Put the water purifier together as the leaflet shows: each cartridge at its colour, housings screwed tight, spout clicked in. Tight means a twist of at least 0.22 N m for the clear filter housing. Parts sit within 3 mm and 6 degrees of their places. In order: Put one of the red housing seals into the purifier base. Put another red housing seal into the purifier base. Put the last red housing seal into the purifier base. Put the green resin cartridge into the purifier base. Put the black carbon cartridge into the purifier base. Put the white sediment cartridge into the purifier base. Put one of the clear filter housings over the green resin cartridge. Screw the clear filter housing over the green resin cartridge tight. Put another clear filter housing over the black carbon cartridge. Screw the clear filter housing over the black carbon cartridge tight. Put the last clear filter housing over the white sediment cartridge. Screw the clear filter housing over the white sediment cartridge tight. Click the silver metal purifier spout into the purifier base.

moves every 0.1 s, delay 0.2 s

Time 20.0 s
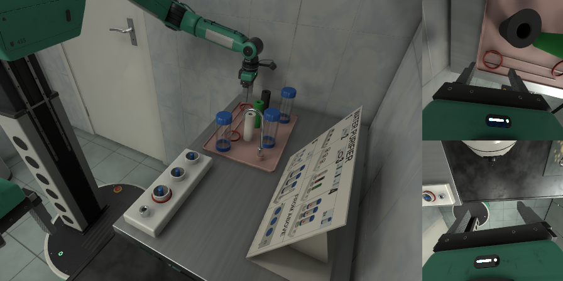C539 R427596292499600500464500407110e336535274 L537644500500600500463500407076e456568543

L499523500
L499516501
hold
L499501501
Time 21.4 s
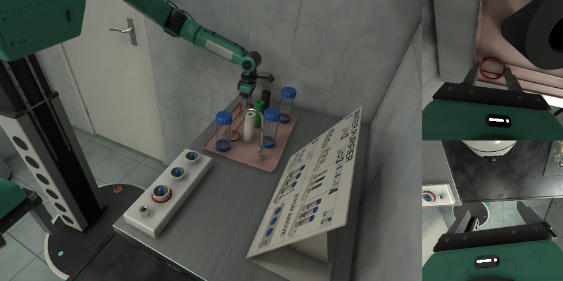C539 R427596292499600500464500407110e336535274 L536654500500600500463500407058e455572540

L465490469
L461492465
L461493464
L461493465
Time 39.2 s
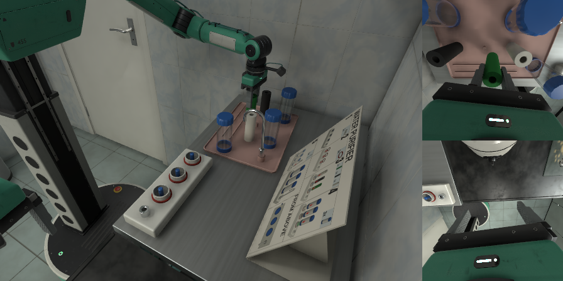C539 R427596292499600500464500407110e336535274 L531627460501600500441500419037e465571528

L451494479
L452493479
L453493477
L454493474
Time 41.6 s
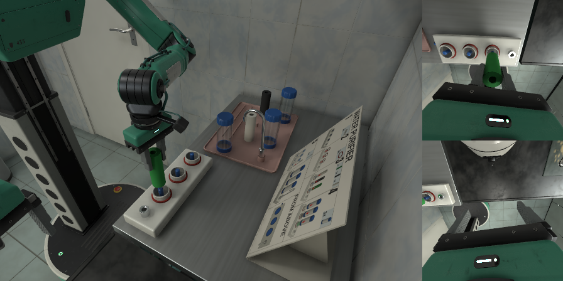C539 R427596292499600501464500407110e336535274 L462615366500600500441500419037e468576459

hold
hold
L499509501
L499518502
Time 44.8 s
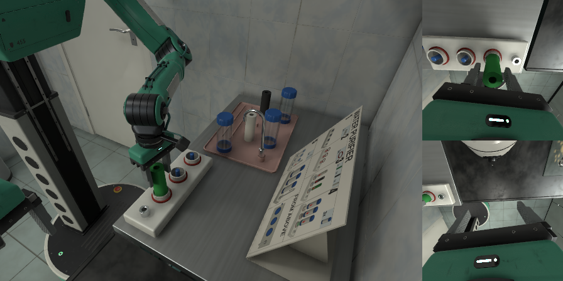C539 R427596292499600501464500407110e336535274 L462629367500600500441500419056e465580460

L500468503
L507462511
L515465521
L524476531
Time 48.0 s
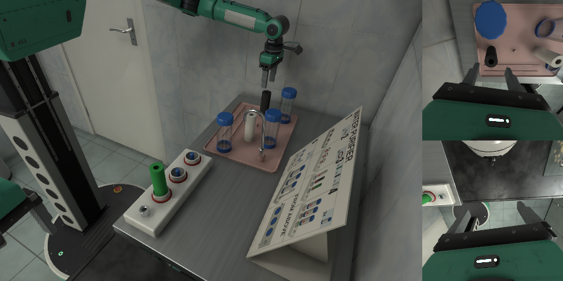C539 R427596292499600500464500407110e336535274 L555619488499600500441499419060e475551535

L498499500
hold
hold
hold
L499499499
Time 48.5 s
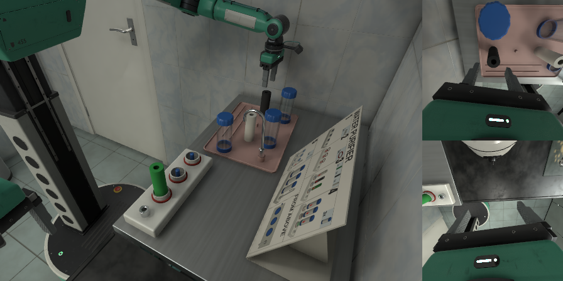C539 R427596292499600500464500407110e336535274 L555618488500600500441500419060e475551535

hold
L499499500
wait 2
L499512500
L499525500
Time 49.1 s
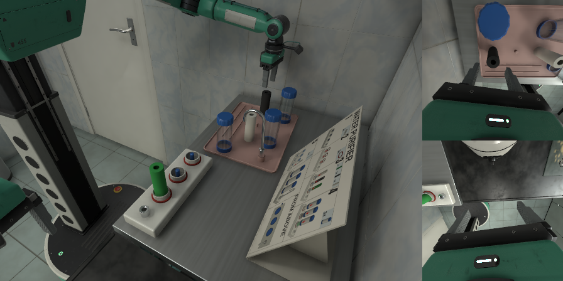C539 R427596292499600500464500407110e336535274 L555618487500600500441500419060e475551535

L498534500
L499536500
L499530500
L499520500
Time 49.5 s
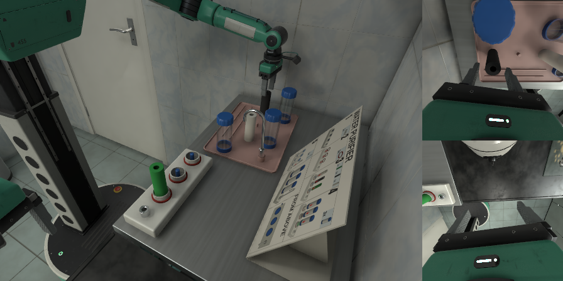C539 R427596292499600500464500407110e336535274 L555632487500600500441500419060e475556531

L499509501
hold
hold
L499499501500500500468
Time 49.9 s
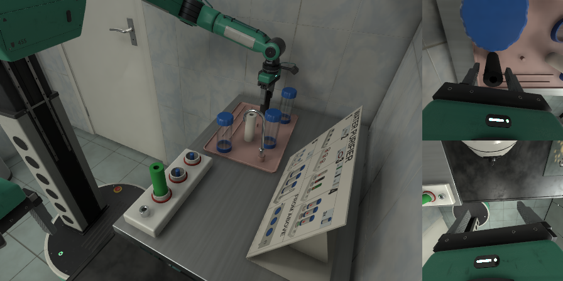C539 R427596292499600500464500407110e336535274 L555638487500600500441500419060e475558529

hold
L499499500
hold
hold
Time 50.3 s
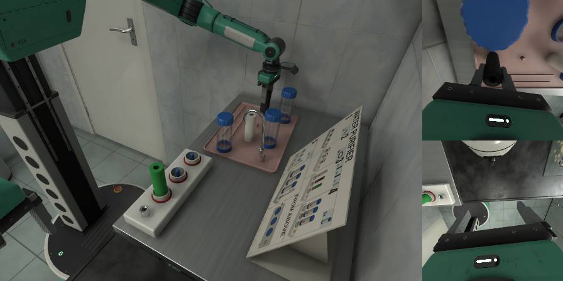C539 R427596292499600500464500407110e336535274 L555638487500600500441500419037e475558529

hold
L499488500
L496477499
L484475494
L469481488e492493520
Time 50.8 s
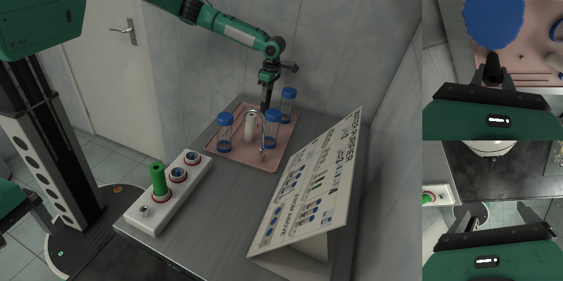C539 R427596292499600500464500407110e336535274 L554632487500600500441500419037e474557531

L458487483
L452491480
L450493479
L451493479
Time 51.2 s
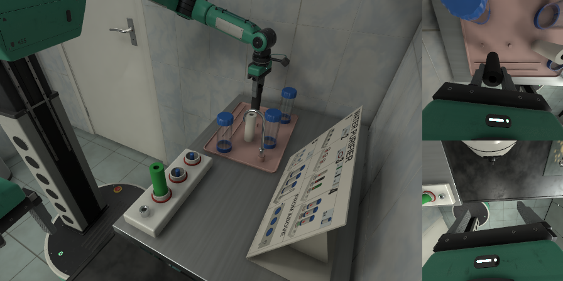C539 R427596292499600500464500407110e336535274 L538627480501600500441500419037e469555541

L451493478
L451493477
L452493476
L454493473
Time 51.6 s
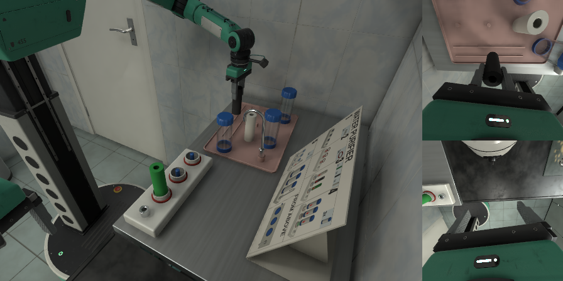C539 R427596292499600500464500407110e336535274 L515624469501600500441500419037e464555546

L457493469
L460493466e505511485
L462493463
L465492461
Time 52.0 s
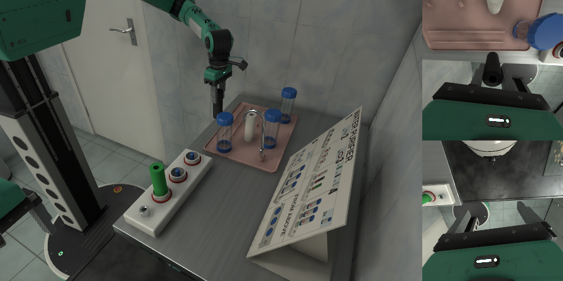C539 R427596292499600500464500407110e336535274 L499621457500600500441500419037e464559543

L469492458
L473492455
L476493453
L480493452500500500500
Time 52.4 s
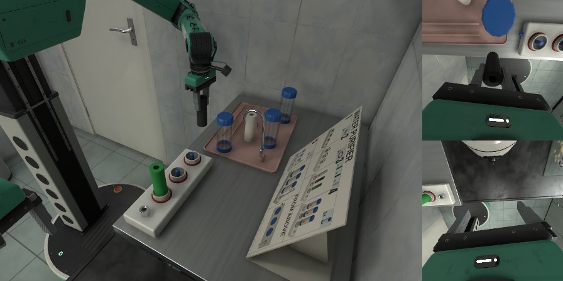C539 R427596292499600500464500407110e336535274 L486618438500600500441500419037e468567530

L483493451
L485493450e510510448
L487492450e509506447
L487493450
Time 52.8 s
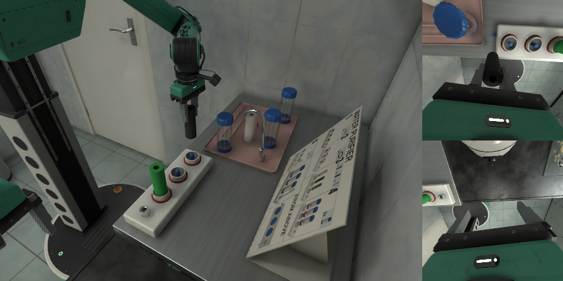C539 R427596292499600500464500407110e336535274 L479616416500600500442500419037e472574508

L487493450
L487494452
L489501461
L492508472
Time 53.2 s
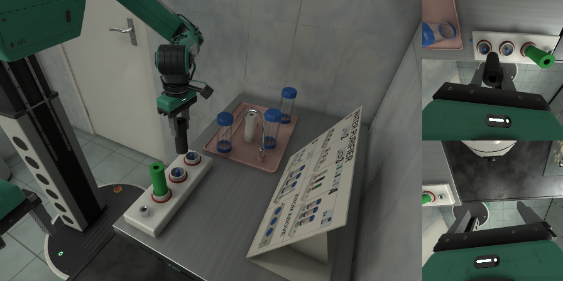C539 R427596292499600500464500407110e336535274 L473613394500600500442500419037e473576486

L496506486
L498502496
hold
L499499502
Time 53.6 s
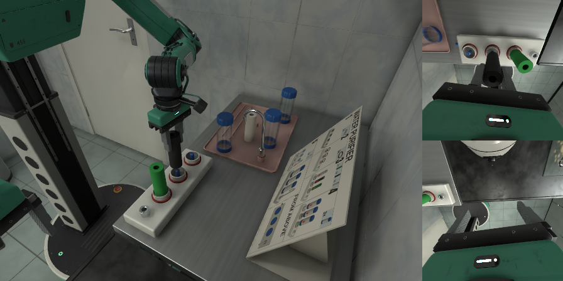C539 R427596292499600501464500407110e336535274 L471616385500600500442500419037e472577478

hold
hold
L500499502
hold
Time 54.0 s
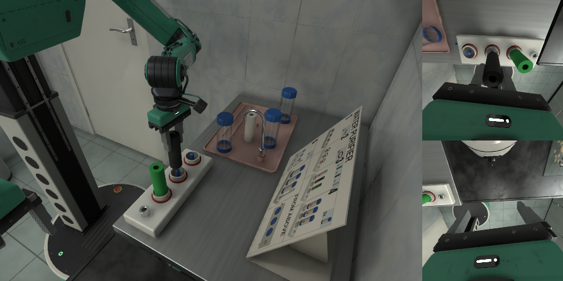C539 R427596292499600501464500407110e336535274 L471616386500600500441500419037e472577478

hold
hold
L500508503
L500517503
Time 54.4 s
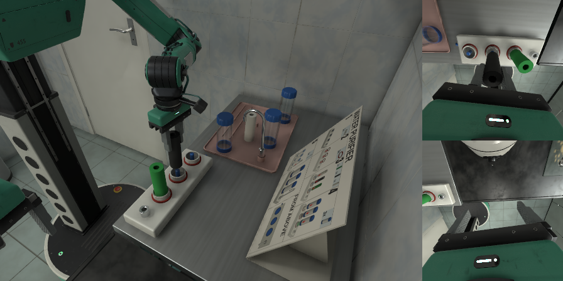C539 R427596292499600501464500407110e336535274 L471616386500600500441500419037e472577478

L500520502
L500519501
L499518501
L499517502
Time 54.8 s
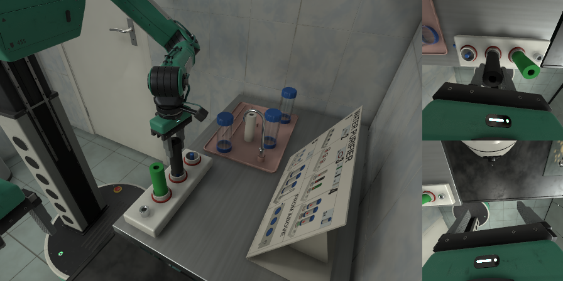C539 R427596292499600501464500407110e336535274 L472624386500600500441500419037e470579479

L499510502
hold
hold
L499499502501500500519
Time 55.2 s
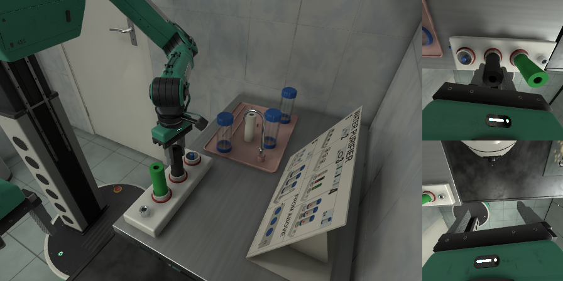C539 R427596292499600501464500407110e336535274 L472629386500600499441499419037e468581480

hold
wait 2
L500499501
hold
hold
